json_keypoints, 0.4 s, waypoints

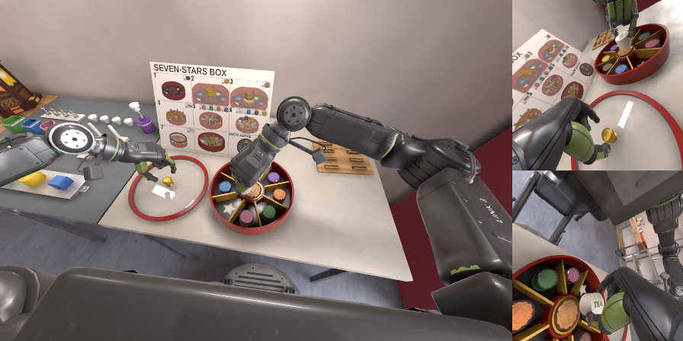R 344 67 106, 18 30 -94, -86 50 0, 22, tips 15 21 124, 15 73 125, 6 44 65, -10 42 57, -22 42 52. L 376 336 63, 0 -2 -100, -63 77 -1, 26, tips 15 -18 125, 15 -75 126, 6 -43 74, -10 -40 66, -21 -39 59. Base. Camera 95 10 505, 60 6 -80, 11 -99 0
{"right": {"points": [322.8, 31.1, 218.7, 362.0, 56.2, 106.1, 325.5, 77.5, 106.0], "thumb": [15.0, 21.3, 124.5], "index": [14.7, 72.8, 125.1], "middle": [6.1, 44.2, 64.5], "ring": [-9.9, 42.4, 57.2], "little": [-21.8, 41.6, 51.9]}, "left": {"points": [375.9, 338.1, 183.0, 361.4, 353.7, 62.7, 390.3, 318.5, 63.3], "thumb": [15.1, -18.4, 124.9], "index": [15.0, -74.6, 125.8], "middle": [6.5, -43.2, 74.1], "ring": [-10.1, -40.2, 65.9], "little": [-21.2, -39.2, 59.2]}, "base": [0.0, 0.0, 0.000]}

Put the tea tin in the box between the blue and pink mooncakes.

{"right": {"points": [294.9, 70.9, 206.2, 317.7, 108.6, 93.8, 291.3, 115.1, 93.9], "thumb": [15.2, 28.6, 123.4], "index": [16.1, 66.4, 123.8], "middle": [6.0, 44.2, 64.4], "ring": [-10.0, 42.6, 57.2], "little": [-21.5, 41.6, 51.8]}, "left": {"points": [375.7, 338.2, 182.5, 361.4, 353.8, 62.2, 390.2, 318.7, 62.8], "thumb": [14.9, -18.1, 124.9], "index": [15.0, -74.3, 125.6], "middle": [6.4, -43.3, 73.9], "ring": [-10.2, -40.5, 65.4], "little": [-21.2, -39.6, 58.8]}, "base": [-0.1, -0.1, 0.000]}
